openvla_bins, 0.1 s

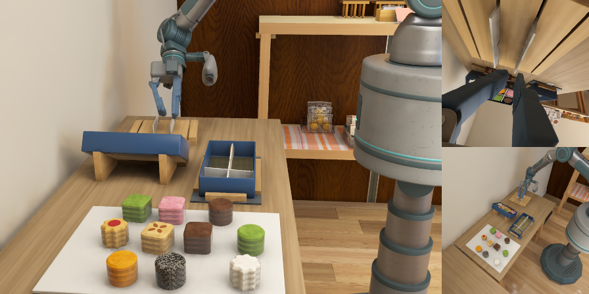R -129 -91 1210, 1 92 -40, 100 -1 1, 15. Base. Camera 416, 0 -94 -35

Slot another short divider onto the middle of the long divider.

127 134 130 128 128 128 42 128 128 128
